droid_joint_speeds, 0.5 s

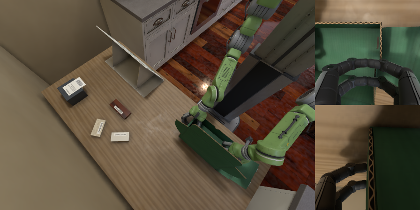R joints -15 -36 41 76 -2 -49 -58, 478 -134 821, 65 0 -76, -5 100 -4, 4, tips 20 -6 128, 18 14 130, -18 12 133, -18 -8 131. L joints -9 -20 58 55 44 -106 -48, 468 95 865, 8 -19 -98, 1 98 -19, 0, tips 18 5 129, 18 -5 130, -18 -6 126, -18 5 126. Torso joints 810. Base. Camera 767 -116 1625, -31 -27 -91, -69 73 2

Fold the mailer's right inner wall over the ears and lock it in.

[0.01, -0.01, 0.08, 0.06, 0.26, -0.33, -0.08, 1.00, 0.000, 0.000, 0.000, 0.000, 0.000, -0.003, 0.000, 0.000, 0.000, 0.000, 0.000, 0.000, 0.00, -0.04, 0.02, 0.03, 0.00, 0.00, 0.00, 1.00, 0.000, 0.000, 0.000, 0.000, 0.000, 0.000, 0.000, 0.000, 0.000, 0.000, 0.000, 0.000, 0.000, 0.001, 0.000, -0.002]
